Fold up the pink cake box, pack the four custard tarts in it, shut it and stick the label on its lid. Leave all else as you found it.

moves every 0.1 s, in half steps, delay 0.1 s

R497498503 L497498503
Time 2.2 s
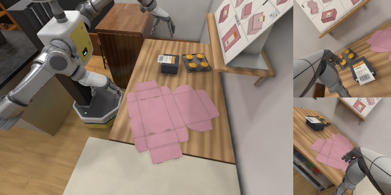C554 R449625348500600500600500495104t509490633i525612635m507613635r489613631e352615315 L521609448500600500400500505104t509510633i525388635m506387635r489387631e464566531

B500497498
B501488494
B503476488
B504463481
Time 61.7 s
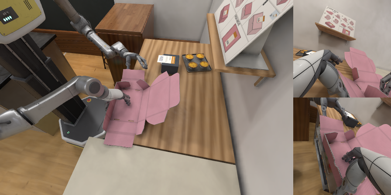C554 R454657352487599491586516549103t509493633i525612635m506613635r489613631e378589283 L482647412518543411406535498104t509511632i525389635m506387635r488386631e378617501

L544494494493490536500t500498500
Rm500509501 L545494489495492536500
L544496488496494535500t500497501
L546496483500502533500t500497501
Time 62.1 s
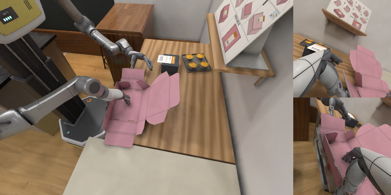C554 R454657352487599491586516549103t509493633i525612635m506613635r489613631e377589283 L489646410512542410401513493104t509511632i525389635m506387635r488386631e383617499

L547498477504512532500t501496501e605460527
L546498473508518529500t501495501e629440537
L542500476509518527500
Rm500509500 L526498487507512517500
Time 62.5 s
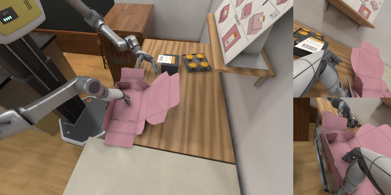C554 R454657352487599491586515549103t509493633i525612635m507612636r489613631e377589283 L499646405492546412401489503103t509507633i525389635m506387635r488386631e409606504

L509498496
Lt500499500
Rm499510499 Lt500499500
hold
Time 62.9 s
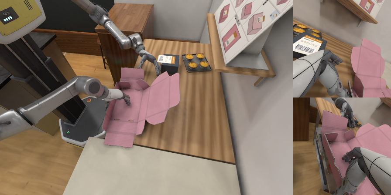C554 R454657352487599491586515549103t509493633i525612635m506613635r489613631e377589283 L500646404489547413401486505102t509506633i525389635m506387635r488386631e413603505

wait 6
Rm500510499
hold
hold
Rm500509500
hold
hold
hold
Rm500509501
hold
hold
hold
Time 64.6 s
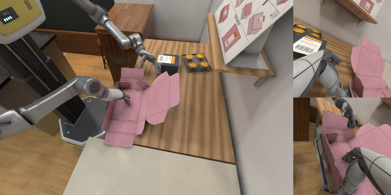C554 R454657352487599491586516549103t509493633i525612635m506613635r489613631e377589283 L500646404489547413401486505102t509506633i525389635m506387635r488386631e413603505

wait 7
Rm500510500
hold
hold
hold
hold
hold
hold
Rm500510499
hold
hold
L501500486501514508500
L501502475503526516500
L506502477503530518500
Rm501509500 L505506485505528517500e619388494
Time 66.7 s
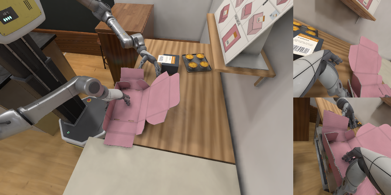C554 R454657352487599491586516549103t509493633i525612635m506613635r489613631e377589283 L499646401476547415403479516102t509506633i525389635m506387635r488386631e430589508

L505504485507528517500e590420471
L502502479507530517500e556468453
L491494475504528511500e529494458
Rm500510501 L481486477502520502500e515494481
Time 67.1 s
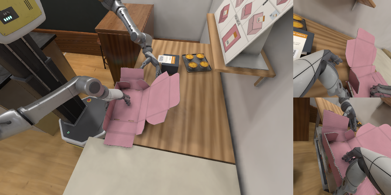C554 R454657352487599491586516549103t509493633i525612635m507613635r489613631e377589283 L499647398454545423412468534102t509507633i525389635m506387635r488386631e442580501

L472480481500504492500
L465480486502492487500
L457480480499488494500
L454484470499488506500
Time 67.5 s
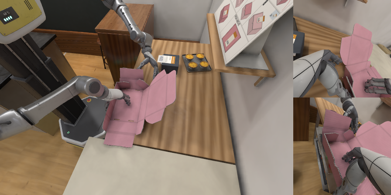C554 R454657352487599491586515549103t509493633i525612635m507613636r489613631e377589283 L493644395456549425410472535102t509506633i524389635m506387635r488386631e443576505

L458490461501484514500
L467494455500478512500
Rm500511499 L477498455501470506500i501498499
L486500456502466502500
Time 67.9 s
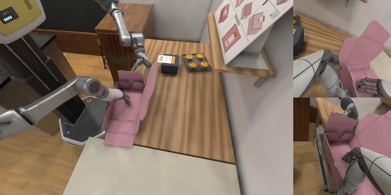C554 R454657352487599491586515549103t509493633i525612635m507612636r489613631e377589283 L486641387462546420409465524102t509506633i524389635m506387635r488386631e431591503

R495520495496494511500 L495504460504464497500
R497520493496488511500 L497508464504464491500i501496499
R498520490496484511500 L498512470503466483500i501495498
R500520488496482511500 L497514474502470477500i501495498
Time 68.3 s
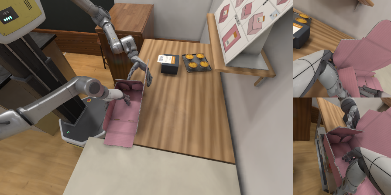C554 R454657352488599490584516552103t509493633i525612635m506613635r489613631e378588283 L486642381480549415406467503103t509508633i525390636m506387635r488386631e418606494

R500520490496486511500 L500520478501478471500e409560428
L503526481500484465500i500495498e413550429
Rm502507500 L502536487499492464500e419540436
L499544492497500464500e433528446
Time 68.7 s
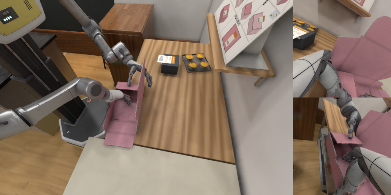C554 R455657351489599489580516558104t509493633i525612635m505616635r489613631e379585281 L487644377503551414402486488104t509509633i525389635m506387635r488386631e401618482

Rm503503501 L497534496499502474500i500495498e457516465
Rm503501501 L498520500499502486500
Rm502499501 Li500495498
Rm502498502
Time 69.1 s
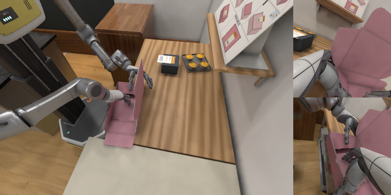C554 R455657350489599490580515558104t509493633i525612635m506620634r489613631e379585281 L488649376510548413401503490103t509507633i525388635m506387635r488386631e393621476

Rm502496502
Rm502495503
Rm502494503
Rm502493503
Rm502492503 Li501497498
Rm502491503
Rm503490503 L498510502
Rm503489503
Rm503488504 Li500495497
R491518498m502487504 Li500494497
Rm502486504
Rm502485503
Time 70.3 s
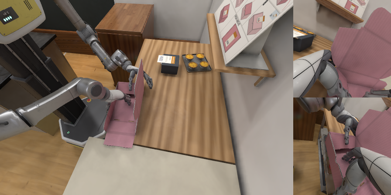C554 R456657351489599490580515558104t509492633i525612635m506617635r489613631e379585281 L488649376510548413401502489104t509507633i525386634m506387635r488386631e393621476

Rm502484503 Li501494497
R491516498m502483503
R489496498m502483503
R491466498m502482503e528466489
R495440497t500500501
R500426500497498507500t500497500m499507499
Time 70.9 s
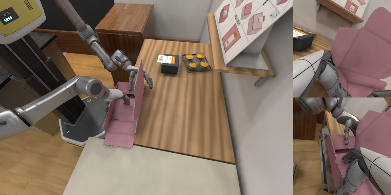C554 R455653350486598488579518558096t509494633i525612635m508600638r489613631e380583280 L488649376510549413401502489104t509507633i525385634m506387635r488386631e393621476

R498448502m498512498 Li500496498
R498476502t500498499m498511498
hold
Rt500499500
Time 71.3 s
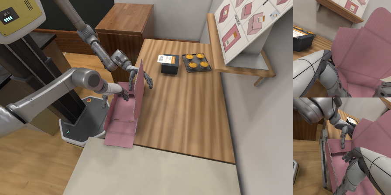C554 R454645350484598487578521559104t509491633i525612635m506612636r489613631e384577277 L488649376510549413401502489104t509507633i525385634m506387635r488386631e393621476

hold
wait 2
R500500502
hold
hold
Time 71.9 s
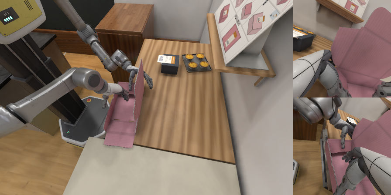C554 R454645350483598487578521559104t509490633i525612635m506612636r489613631e384577278 L488649376510549413401502489104t509507633i525385634m506387635r488386631e393621476

R500500500
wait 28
R500496512503488495500t500501500i500498501r500498500
R503492526507476493500t501504501i500493501m500496500r500495500
R502490532508472490500t501507501i500490501m500493500r500492500
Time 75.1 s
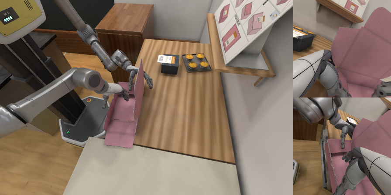C554 R455645351485598488577520561104t509490633i525612635m506612636r489613631e384577278 L488649376510549413401502489104t509507633i525385634m506387635r488386631e393621476

R502492532511472492500t501509501i500489500m500490500r500490500 L498510502
R502492530511472492500t502510500i500490500m500490500r500490500
R503492528511470492500t502509500i500490500m500490500r500490500 Li501496498
R503492528508470490500t501509500i500490500m500489500r500490500
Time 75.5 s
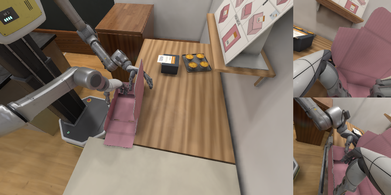C554 R456643358494600493561509578080t511502634i525597636m506600636r489600631e387574278 L488649376510549413401502489104t509507633i525385634m506387635r488386631e393621476

R504492530508472490500t501509500i500490500m500489500r500489500
R502492532511472492500t502510500i500490500m500489500r500489500 Li500496498
R504492530511472492500t501509500i500490500m500489500r500489500
R504494530511472492500t501509500i500495500m500495500r500495500
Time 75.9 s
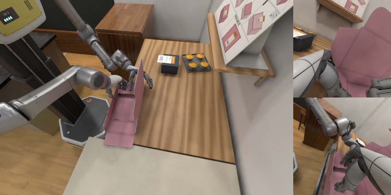C554 R457642364502600499544500590055t513514634i525584636m506586636r489586631e391571278 L488649376510549413401502489104t509507633i525386634m506387635r488386631e393621476

R504494530509472492500t501509500i500496500m500495500r500495500
R504494532509472492500t500502499i500496499r500496500
R504494534509472492500t501512498i500490498m500493499
R503498540509476494500t500501500i500499500m500498500r500499500
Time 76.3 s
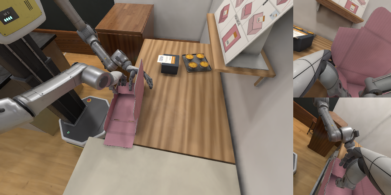C554 R458641371507600506525492597040t514522634i525577635m506579636r489579631e396568280 L488649376510549413401502489104t509507633i525386634m506387635r488386631e393621476

R504502544507478497500t500505500i500499500m500498500
R505506546506482499500t499497501i500505501m500501500
R506508544504486499500
R502524530502492500500
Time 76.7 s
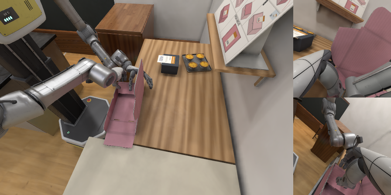C554 R460641380508599512510487599035t514526634i525576635m506577635r489578631e403568286 L488649376510549413401502489104t509507633i525386634m506387635r488386631e393621476

R499538516e511518524
R499546506498500500500
R499544504494502499500
R498538502490504500500 Li500495497
